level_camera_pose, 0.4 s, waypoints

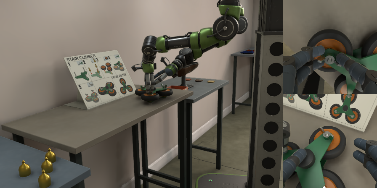R 53 313 1516, -82 57 7, 8 -2 100, 78, tips 0 -48 146, 12 47 146, -12 47 147. L 24 325 1403, 0 100 0, -19 0 98, 19, tips 0 19 146, 12 -17 146, -12 -16 146. Base. Camera 398, -1 24 97, 100 4 0
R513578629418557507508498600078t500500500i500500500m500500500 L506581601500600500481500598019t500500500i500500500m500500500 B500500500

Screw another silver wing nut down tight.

R515584630421560511507491599063t500505501 L505582601500600500510500599022t500501500m500496501
